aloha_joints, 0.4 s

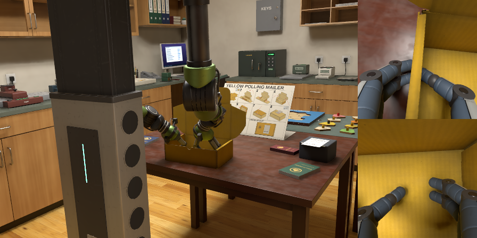R joints -21 -1 78 40 -54 81, 483 -26 23, 34 0 -94, 7 -100 3, 36, tips 0 -27 145, 12 26 146, -12 26 146. L joints -6 -13 84 54 -42 53, 487 135 28, 62 6 -78, 6 -100 -2, 4, tips 0 9 141, 12 -12 145, -12 -12 144. Torso joints 764. Base. Camera -773 -715 501, 81 54 -21, 55 -84 -4
[-0.109, -0.222, 1.461, 0.940, -0.730, 0.918, 0.03, 0.000, 0.009, 0.141, 0.012, -0.012, 0.145, -0.012, -0.012, 0.144, -0.360, -0.023, 1.361, 0.699, -0.941, 1.420, 0.28, 0.000, -0.027, 0.145, 0.012, 0.026, 0.146, -0.012, 0.026, 0.146, 0.764, 0.000, 0.000, 0.000]

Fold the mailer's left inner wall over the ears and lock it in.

[-0.116, -0.229, 1.458, 0.968, -0.703, 0.881, 0.00, 0.000, -0.005, 0.134, 0.012, 0.006, 0.137, -0.012, 0.005, 0.138, -0.353, -0.023, 1.343, 0.721, -0.933, 1.395, 0.31, 0.000, -0.028, 0.146, 0.012, 0.026, 0.147, -0.012, 0.033, 0.149, 0.764, 0.000, 0.000, 0.000]
